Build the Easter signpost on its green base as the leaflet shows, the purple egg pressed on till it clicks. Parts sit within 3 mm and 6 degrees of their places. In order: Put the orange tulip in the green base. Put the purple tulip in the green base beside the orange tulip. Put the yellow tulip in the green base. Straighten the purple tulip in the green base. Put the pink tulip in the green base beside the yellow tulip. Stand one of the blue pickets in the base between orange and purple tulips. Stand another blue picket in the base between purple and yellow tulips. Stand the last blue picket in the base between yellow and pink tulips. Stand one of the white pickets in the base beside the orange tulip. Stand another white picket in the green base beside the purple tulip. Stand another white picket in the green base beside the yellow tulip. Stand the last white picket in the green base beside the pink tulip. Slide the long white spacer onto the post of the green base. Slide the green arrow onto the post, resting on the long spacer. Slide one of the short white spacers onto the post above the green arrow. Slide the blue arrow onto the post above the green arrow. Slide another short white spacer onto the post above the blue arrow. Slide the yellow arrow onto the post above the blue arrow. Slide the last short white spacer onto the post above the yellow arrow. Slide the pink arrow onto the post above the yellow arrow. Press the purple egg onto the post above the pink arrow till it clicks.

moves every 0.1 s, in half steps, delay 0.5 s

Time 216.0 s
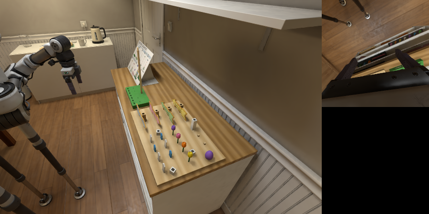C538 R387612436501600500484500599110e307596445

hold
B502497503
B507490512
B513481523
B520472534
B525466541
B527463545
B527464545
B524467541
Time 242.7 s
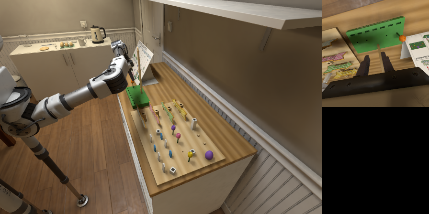C538 R455628489527596511464500593034e453579396

R571520404e508514401
R574520407e503516404
R576518407499500502500e498518411
R577518410e494516418
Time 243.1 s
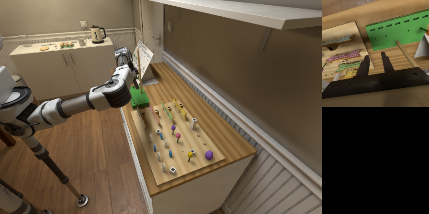C538 R466632467527596510464500593034e460580374

R577520410e490512423
R577520410498502499500
R577518410
R576520407
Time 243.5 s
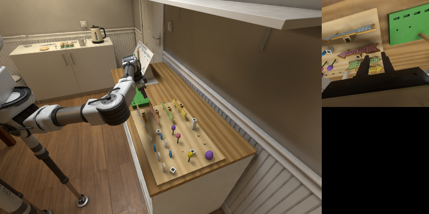C538 R480636448526596510464501593034e462583354

R578518408e483516439
R577518410497500501503e482510447
R574518413e483508456
R571518416e486516461
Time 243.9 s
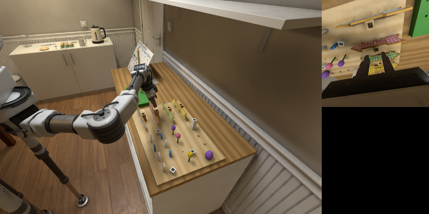C538 R495640429526596509464501593034e460586338

R559514431e487514468
R542510451e491510478
R521508475
hold
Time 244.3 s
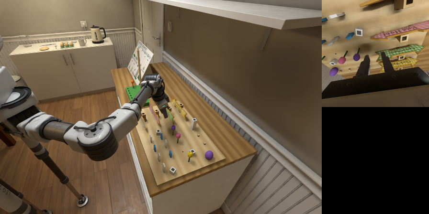C538 R510644411525597508464502593034e457590326

hold
hold
hold
hold
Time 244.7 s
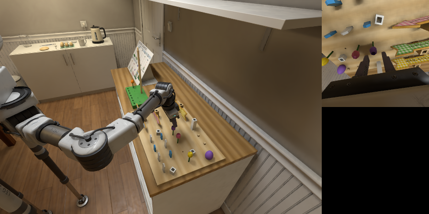C538 R520646398524597507464502593037e454593320

R500512500
R502524501
R502536501
R502536501503500499500
R500534500
R500526500
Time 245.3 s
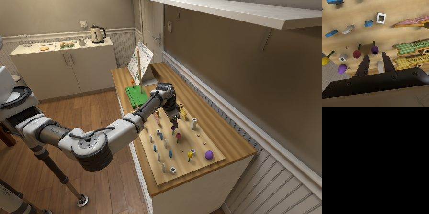C538 R521647398525597507464502593037e454593319

R500516500
hold
hold
R500500500500500500463
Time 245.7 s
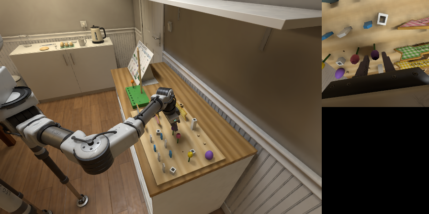C538 R521653398525596508464502593037e454597319

hold
hold
hold
hold
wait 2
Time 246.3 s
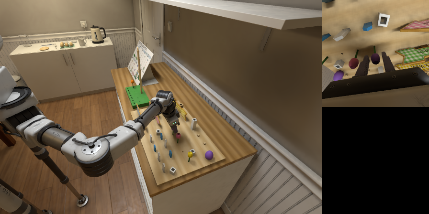C538 R521656398525596508464501593037e454599319

hold
R500476500500500500508e501482503
R498450499e499464502
R494424506
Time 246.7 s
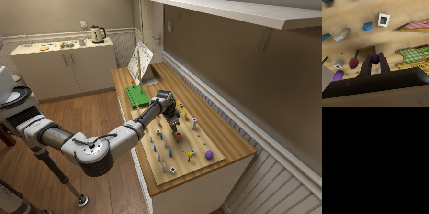C538 R521656398525596508464502593021e454599319

R485418514
R469414536
R452424555498500499508e507454530
R436442578e510456539
R429462586e514468547
R423482590e516482552
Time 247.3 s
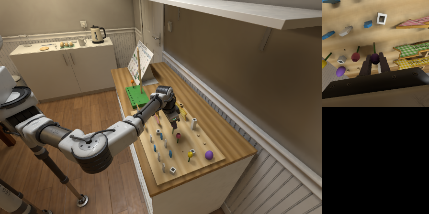C538 R520648398525596508464502593022e454594319

R423492590e516486558
R423502590e516490560
R422506592e516492566
R422508592e515494575
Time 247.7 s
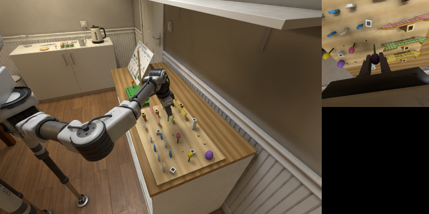C538 R512633408526596507465502594023e455585324

R422508592e512494578
R425510591e509494581
R424510593e507498587
R424510593e503500592
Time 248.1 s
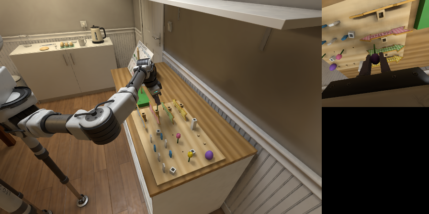C538 R497630427526596508465502594023e458582335

R426510595e497500596
R429510596e491502601
R433508598e486506603
R438510602e479506605
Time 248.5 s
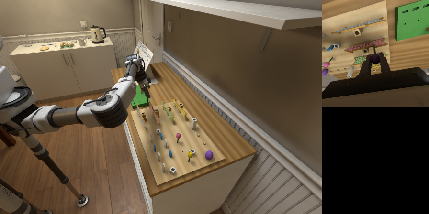C538 R482632445526596508465502594023e461580350

R445510606e472508609
R457510610e463508610
R467510611e457514608
R477516611502500501500e451518608
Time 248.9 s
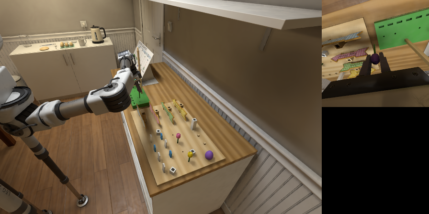C538 R468634465527596508465502594023e461580370

R486526605e448522597
R493536578
R497538546
R502524518
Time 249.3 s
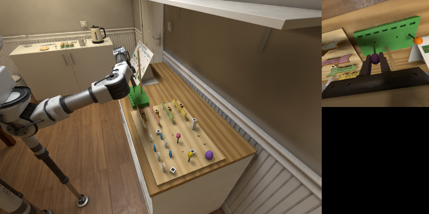C538 R457636486526596508465502594023e455582392

R501510504500500500500
hold
hold
hold
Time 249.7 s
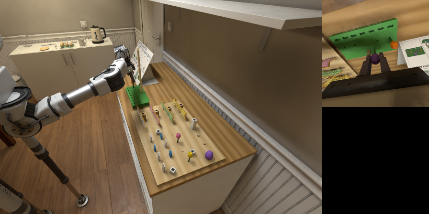C538 R453640506526596508465502594023e446586411

R503512499500500500490
R504522499
R504528501
R502520501
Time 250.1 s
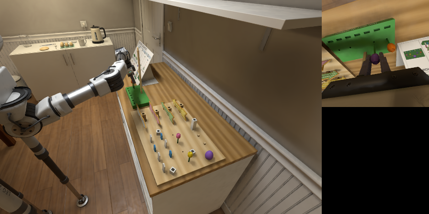C538 R453643508526596508465501594023e445588413

R500516500
R500510500
R500510500
R500508500
hold
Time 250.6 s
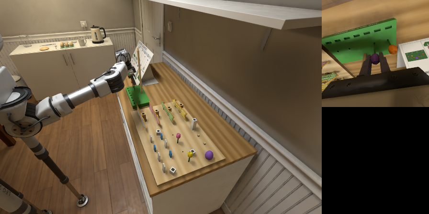C538 R454647508526596508465501594022e445590413

hold
R500500500
hold
hold
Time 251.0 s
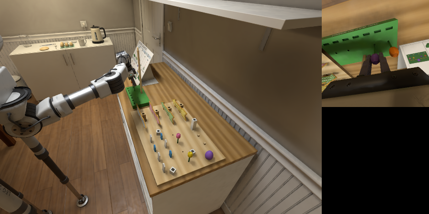C538 R454649508526596508465501594022e445591413

R500504500503500499500
R500508500503500497500
R502508501503500497500
R501506503
R500504500503500499500
R500504500503500499512
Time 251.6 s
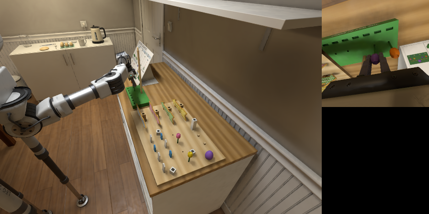C538 R454650508526596508465501594022e445592413

hold
hold
hold
hold
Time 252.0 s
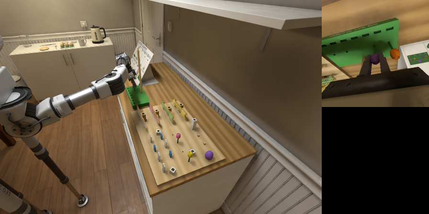C538 R454651508528595510465500594022e446592412

hold
R500496500
R500476500e497480501
R500452500
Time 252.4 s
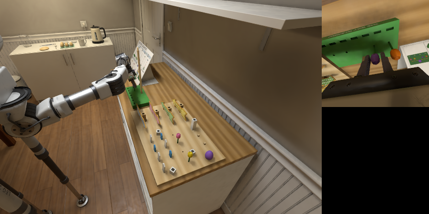C538 R454652508528595511465500594034e446593412

R499428497
R501416490
R505406472e508452477
R506408451e517446457
